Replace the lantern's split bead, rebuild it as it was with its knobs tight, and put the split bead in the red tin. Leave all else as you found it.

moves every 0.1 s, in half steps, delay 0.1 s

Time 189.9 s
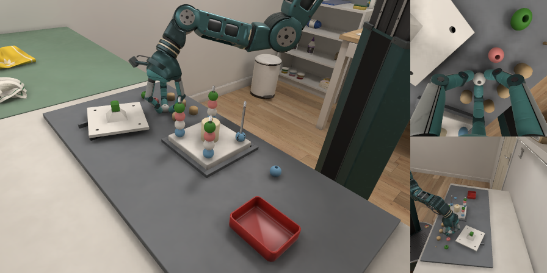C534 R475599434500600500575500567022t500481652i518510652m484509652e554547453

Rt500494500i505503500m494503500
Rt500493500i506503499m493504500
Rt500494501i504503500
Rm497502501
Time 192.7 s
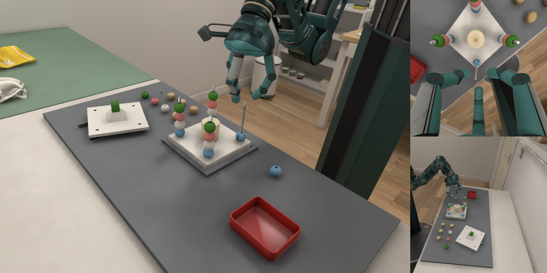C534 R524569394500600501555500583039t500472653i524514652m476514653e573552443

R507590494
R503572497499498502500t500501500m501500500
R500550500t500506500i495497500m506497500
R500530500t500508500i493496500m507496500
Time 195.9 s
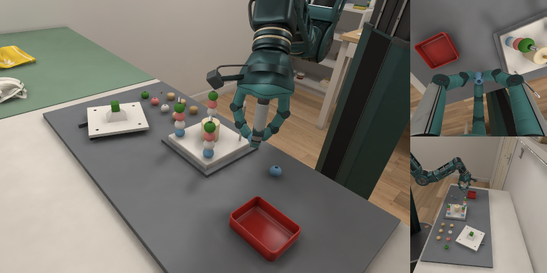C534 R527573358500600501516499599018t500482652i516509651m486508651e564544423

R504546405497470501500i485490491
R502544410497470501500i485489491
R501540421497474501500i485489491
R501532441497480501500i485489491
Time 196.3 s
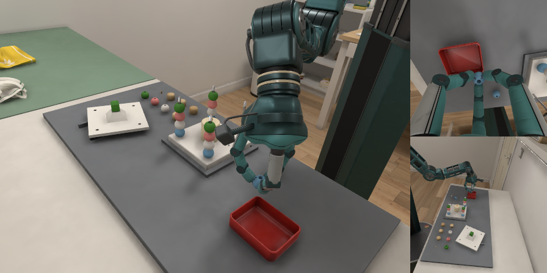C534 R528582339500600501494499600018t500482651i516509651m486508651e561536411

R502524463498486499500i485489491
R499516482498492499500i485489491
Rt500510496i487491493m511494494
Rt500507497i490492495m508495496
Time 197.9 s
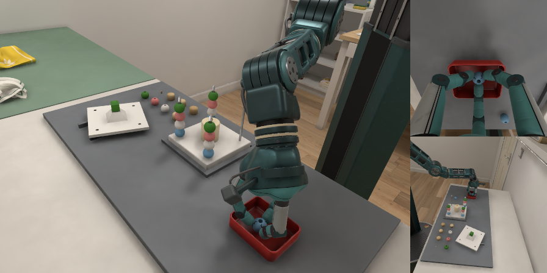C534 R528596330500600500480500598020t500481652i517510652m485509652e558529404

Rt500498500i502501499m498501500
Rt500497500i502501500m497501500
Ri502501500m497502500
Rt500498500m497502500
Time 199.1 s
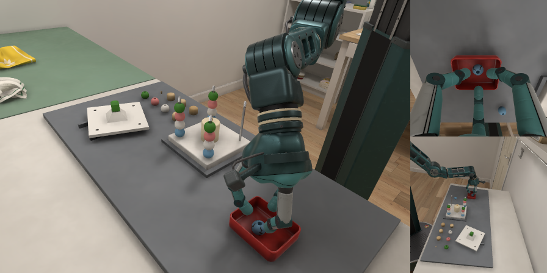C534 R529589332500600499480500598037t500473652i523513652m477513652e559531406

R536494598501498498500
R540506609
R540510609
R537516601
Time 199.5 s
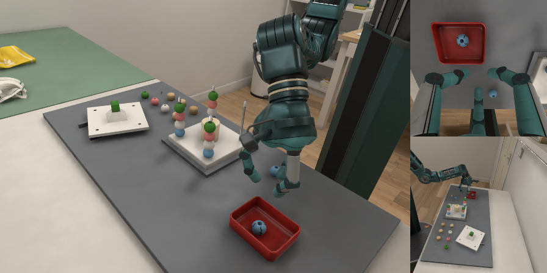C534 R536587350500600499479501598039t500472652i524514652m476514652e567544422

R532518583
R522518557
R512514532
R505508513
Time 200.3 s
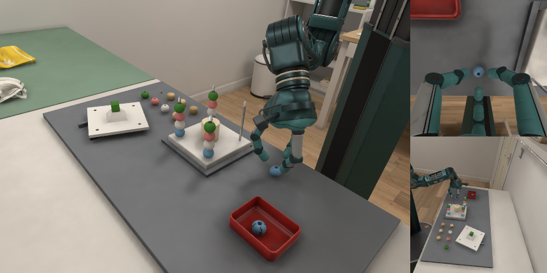C534 R543591369500600500479500598039t500472652i524514652m476514652e576552438

R500522500
R498524499t500502500i499499500m502499500
R500522500t500508500i494496500m507496500
R500518500t500504500i498499500m502499500
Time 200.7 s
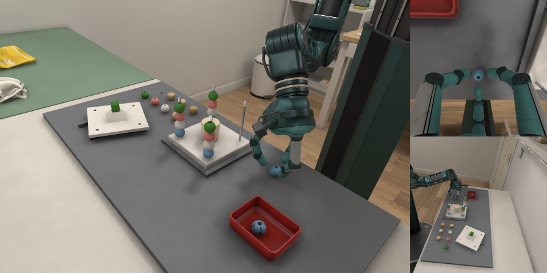C534 R543595369500600500479500598038t500473652i524514652m476514652e576552438

R500514500t500504498i494497498m506496497
R500510500t500502500i499499500m502499500
R500506500t500503501i497498501m503498501
hold
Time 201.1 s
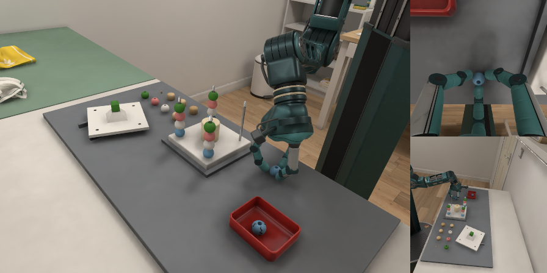C534 R543598369500600500479500598026t500479651i519511651m482511651e576552439

Rt500503500i497498500m504498500
Rt500504498i496498498m505497498
Rt500509496i489494494m511493494
Rt500514493i483490490m517490490
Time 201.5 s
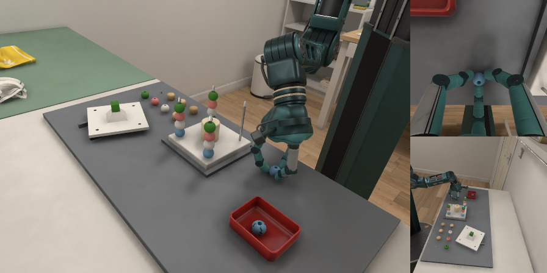C534 R543599369500600500479500598022t500481652i517510652m483510653e577552439

R500498500t500514493i482490490m518490489
R500494500m517490490
R500486500
R500476500
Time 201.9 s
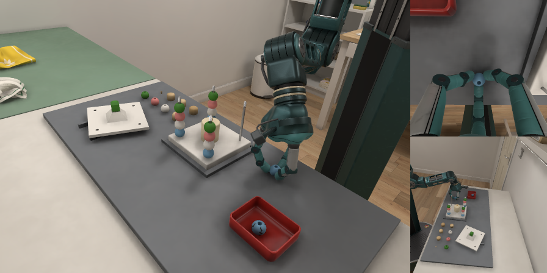C534 R543598369500600500479500598019t500483652i516509651m485509651e576552439

R499464502
R496450505500506500500
R490438511500514500500
R481428526500520500500
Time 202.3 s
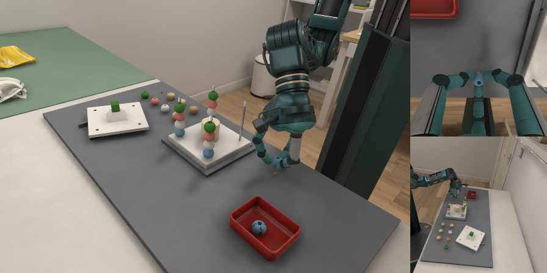C534 R543591369500600500481500598019t500483652i516509651m485509651e576552438

R473422540500522500500
R466424550500522500500
R461430555501522498500
R459436560503522499500
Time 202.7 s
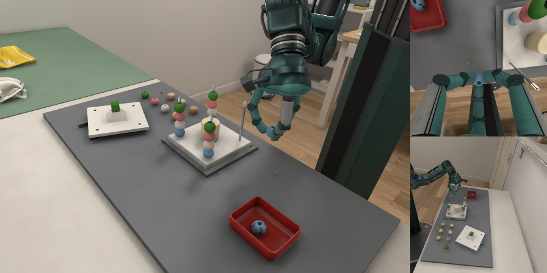C534 R538576376499600499496501600019t500483652i516509651m485509651e574551438

R457442559502522501500
R462452553502520501500
R469464543500516500500
R480482528501510498500
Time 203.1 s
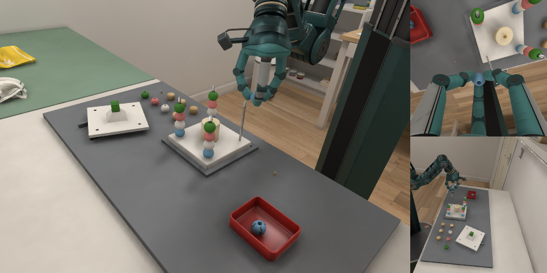C534 R529563388500600500511500599019t500483652i516509651m485509651e568550439

R488496516
R495502506502502501500
R499502502
hold
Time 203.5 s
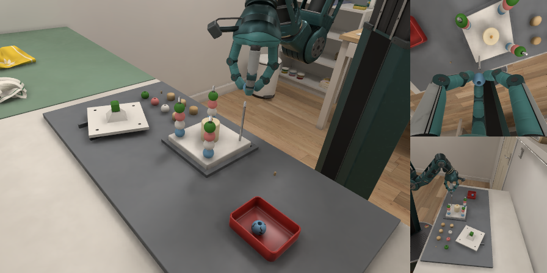C534 R526561393500600500516500599019t500483652i516509651m485509651e566550439

hold
R496510498
R494520499
R496522500
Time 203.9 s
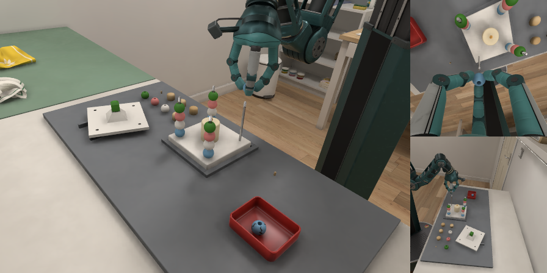C534 R526562393500600500516500599019t500483652i516509651m485509651e567550439

R497520501
R500518500
R500516500
R500514500
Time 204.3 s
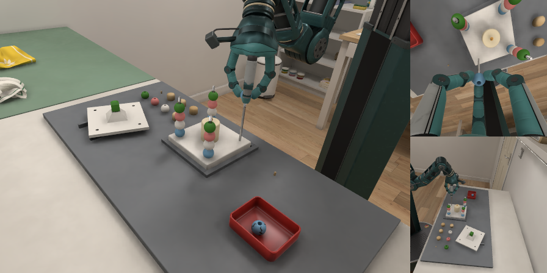C534 R526566393500600500516500599019t500483652i516509651m485509651e569551441

R500518500
R500530500
R500546500
R500566500
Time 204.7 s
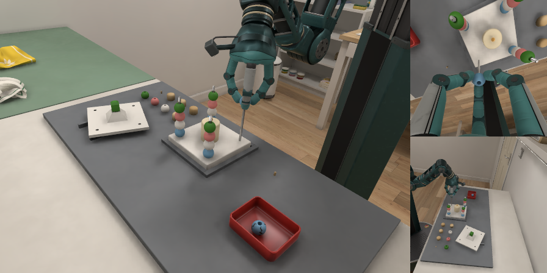C534 R526571392500600500516500599019t500483652i516509651m485509651e571552443

R500582500
R500580500
R500566500
R500544500
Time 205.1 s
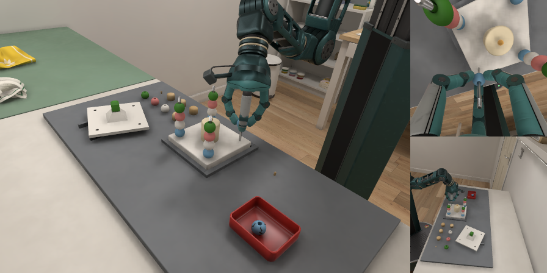C534 R526586392500600500516500599019t500483652i516509651m485509651e577553447

R500526500t500510495i487492493m513493493
R500514500t500503499i496497498m504498498
R500508500t500499500i501500500m499500500
R500504500t500499500
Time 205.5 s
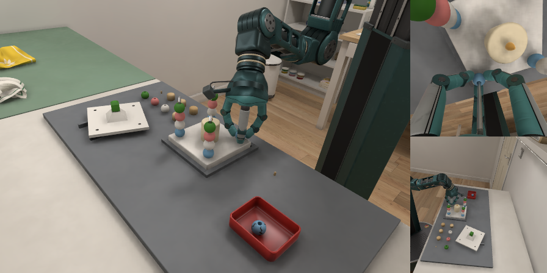C534 R526593392500600500516500599020t500482652i516509651m484509652e579554449

Rt500498500i501501500m499501500
Rt500498500i502501500m498501500
Rt500494500i505503500m495503500
Rt500493500i506503500m494504500
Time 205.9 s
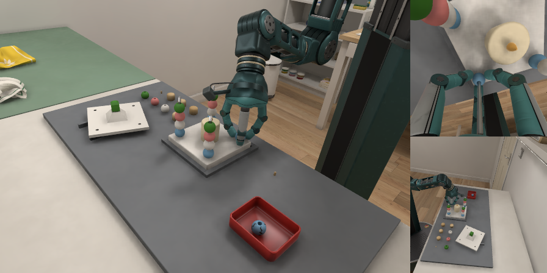C534 R526593392500600500516500599025t500479652i518511652m482510652e579554449

hold
hold
R500492500
R500482500i501500501
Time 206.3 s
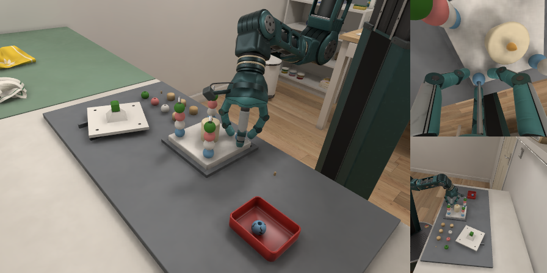C534 R526593392500600500516500599038t500473652i524514652m477513652e579554449

R500460500
R500440500
R500424500
R500416500501500498500
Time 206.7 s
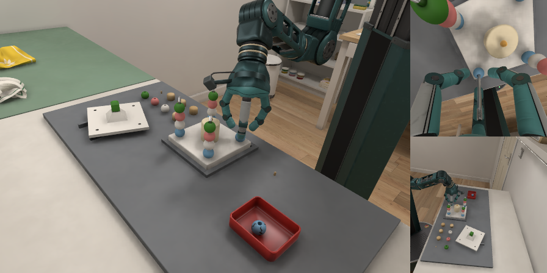C534 R526586392499600500516500599039t500473652i525514653m476514652e577553447

R500416500
R497424501
R486440511500504500500
R471458524500512500500
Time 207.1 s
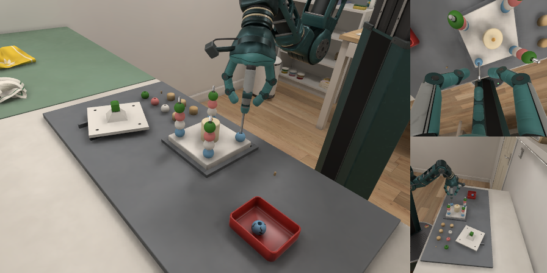C534 R526569393500600500516500599039t500473652i525514653m476514652e570551442

R448478542501518498500
R427492558501524498500
R413502570500528500500
R408510574500528500500
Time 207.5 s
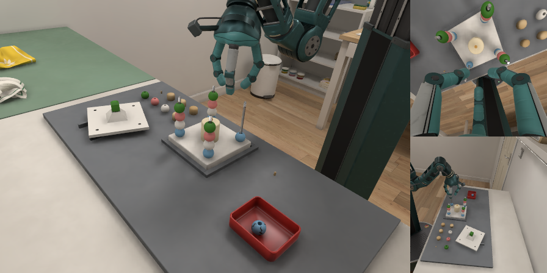C534 R516563401501600500528500596039t500473652i525514653m476514652e563549442

R408516574502528501500
R411520573502528501500
R413526570501528503500
R415536569501530503500
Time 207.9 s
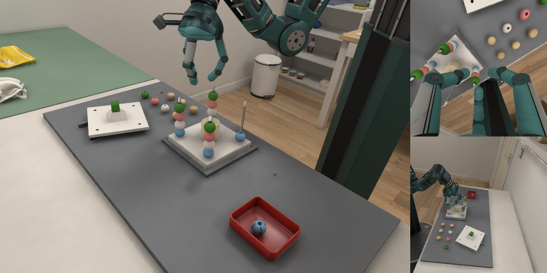C534 R497566416501600500547500588039t500473652i525514653m476514652e556547447

R420550564501530503500
R428566559500528500500
R446578545499526502500
R462584529501524503500
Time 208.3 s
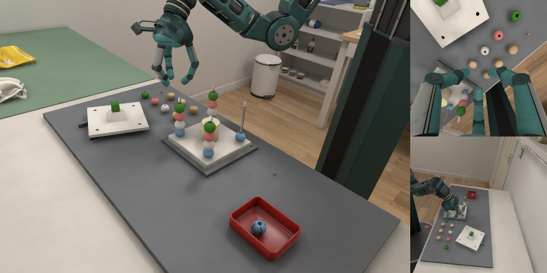C534 R481576430501600500564500577039t500473652i525514653m476514652e551545452

R483570514501518503500
R494548504501512503500
R500526500
hold
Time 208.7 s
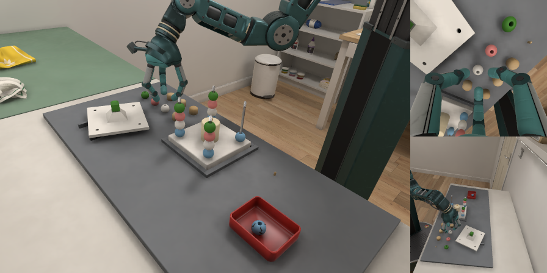C534 R475590434501600500574500567039t500473652i525514653m476514652e552546453

R501500498500500500500
hold
R499500497
R499508497
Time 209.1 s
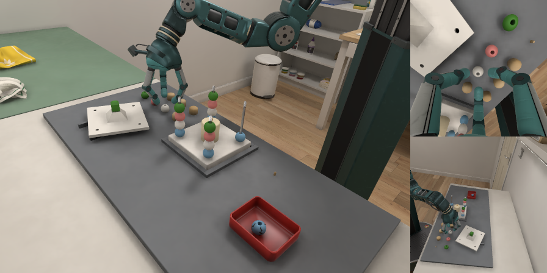C534 R476591434500600500574500567039t500473652i525514653m476514652e553547453

R499514497
R501520498502502501500
R501524498t500501501i498499500
R500522500500500500500t500506501i493496500m505497501
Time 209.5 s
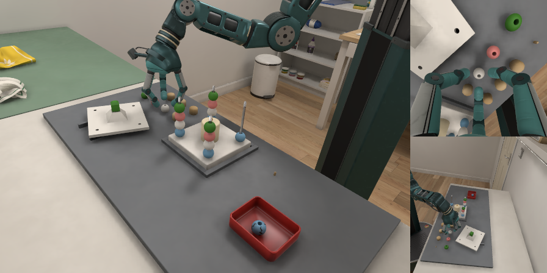C534 R475594434500600500575500566039t500473652i525514653m476514652e553547453

R500518500t500508500m507496500
R499514502t500504498i494496497m506497498
R500512500t500502500i498499500m501499500
R500506500t500504500i497498500m503498500
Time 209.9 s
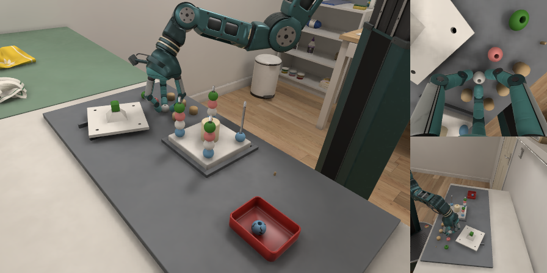C534 R475598434500600500575500566025t500479652i518510652m482511652e554547453

Rt500505499i494497498m505497498
Rt500511495i486492493m514492493
Rt500514493i482489489m518490490
hold
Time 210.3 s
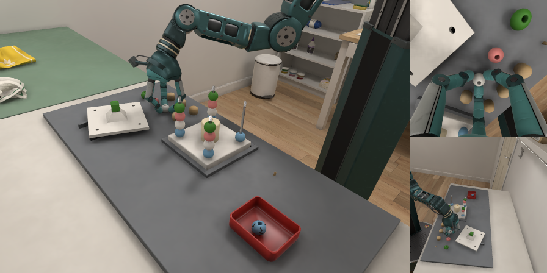C534 R475598434500600500575500567020t500482652i516509652m484509651e554547453

hold
R500494500t500512494
R500488500499500502500
R500476500
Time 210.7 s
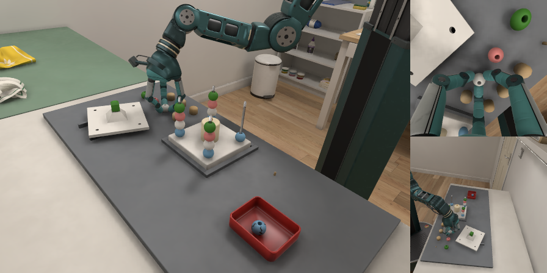C534 R475598434500600500575500566019t500483651i516509652m485509651e554547453

R503464499
R506444496500496500500
R511428490501492498500
R525416479501488498500
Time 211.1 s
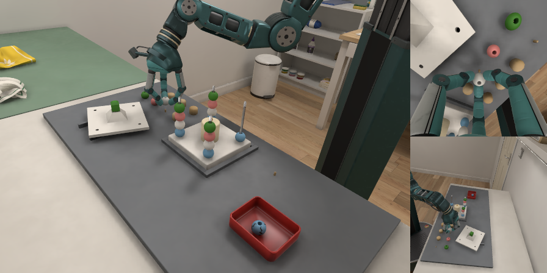C534 R476591433499600500574501567019t500483651i516509652m485509651e554547453

R543414465500486500500
R561426453500486500500
R574438444501486498500
R580452438501486498500
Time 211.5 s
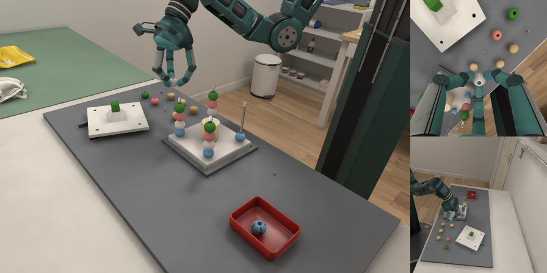C534 R484574427499600500568501574019t500483651i516509652m485509651e554547450

R584462433499486497500
R587472432499486497500
R587476432499486497500
R587480430501486498500
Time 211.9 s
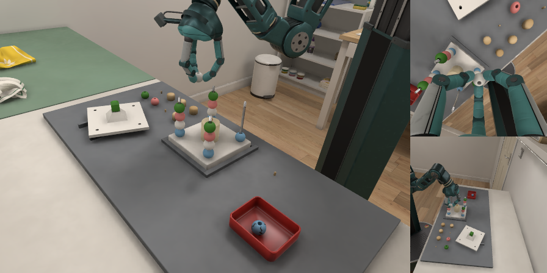C534 R501565413499600500560501580019t500483651i516509652m485509651e560549446

R587482430500486500500
R580486436498486499500
R570490444499488497500
R552498460501492498500
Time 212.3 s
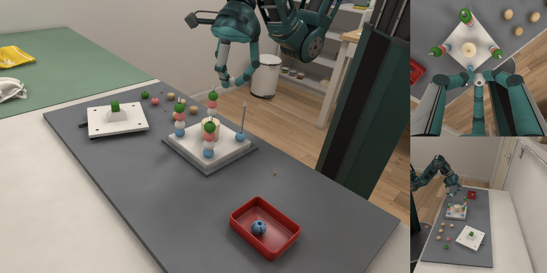C534 R518561399499600500551501586019t500483651i516509652m485509651e566550441

R531506475500494500500
R514506489
hold
hold
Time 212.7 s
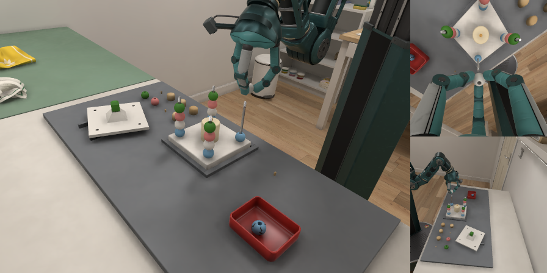C534 R526562393499600500547500588019t500483651i516509652m485509651e570551439

hold
R496510498499500497500
R495518497
R496522500
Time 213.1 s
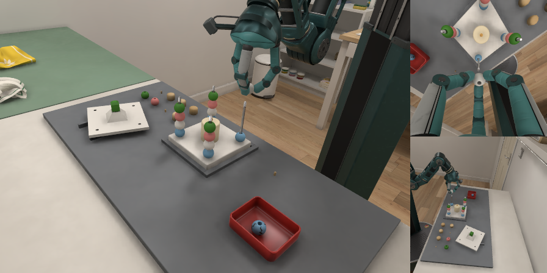C534 R526562393500600500547500588019t500483651i516509652m485509651e570551440

R497520501
R499518502
R500514500i483489489m516492491
R500514500
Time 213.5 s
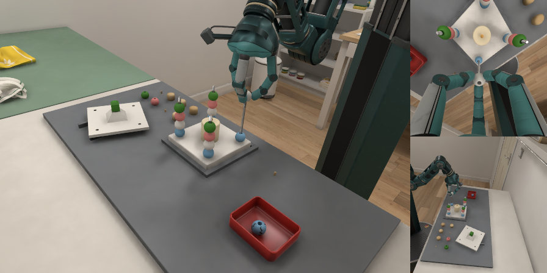C534 R525566393501600500547500588019t500483651i516509652m485509651e571551441

R500518500
R500524500
R500534500
R500548500
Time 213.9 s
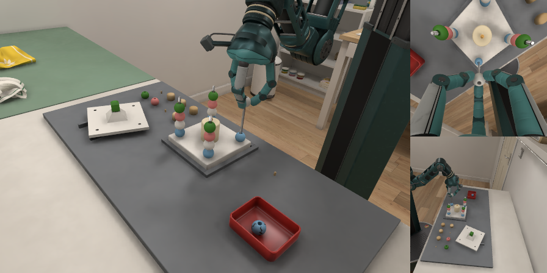C534 R525570392501600500548500588019t500483651i515509651m484509651e573552443

R500560500
R502560501i483489490m516492491
R502550501i483489490m516492491
R500534500i483489490m516492491
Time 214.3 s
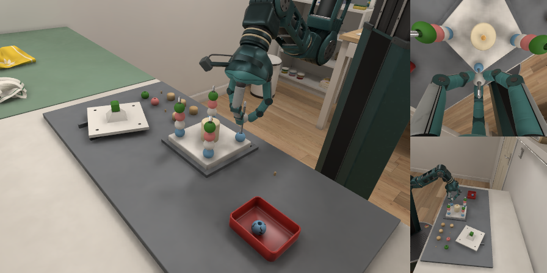C534 R525581393501600500547500588019t500483651i515509651m484509651e578553447

R500522500t500509496i487492493m512494494
R500514500t500503499i495497498m504498498
R500508500t500499500i501500500m499500500
R500504500t500499500
